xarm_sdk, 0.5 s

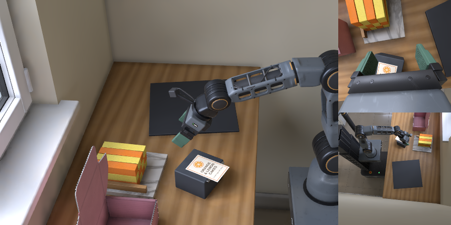R 535 35 164, 59 -8 -81, -13 -99 1, 94. Camera 388 1377 1292, 11 -78 -61, -99 -9 -6
arm.set_servo_cartesian([535.5, 35.5, 164.2, 179.6, -36.2, -7.4])
arm.set_gripper_position(847)

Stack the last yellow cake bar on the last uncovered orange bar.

finish()
